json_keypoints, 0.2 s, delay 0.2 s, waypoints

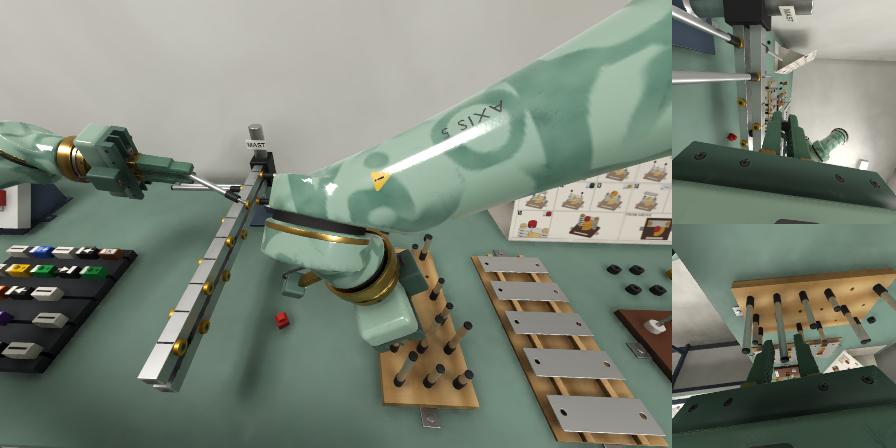R 384 -20 125, 21 -46 -86, 91 42 0, 28. L 480 369 213, 37 -90 -21, -10 -27 96, 9. Base. Head 17 43. Camera 213 25 429, 70 22 -68, 29 -96 0
{"right": {"points": [358.7, 35.6, 228.5, 362.2, -30.0, 125.2, 406.0, -9.8, 125.1]}, "left": {"points": [436.1, 477.4, 238.3, 478.9, 364.9, 226.8, 481.8, 372.6, 198.8]}, "base": [0.0, 0.0, 0.000], "head": [0.299, 0.750]}

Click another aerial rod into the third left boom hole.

{"right": {"points": [358.8, 35.2, 229.6, 361.9, -30.0, 126.0, 405.6, -9.7, 125.8]}, "left": {"points": [420.9, 504.8, 221.3, 474.8, 397.6, 211.0, 474.5, 401.2, 191.3]}, "base": [0.0, 0.1, 0.000]}
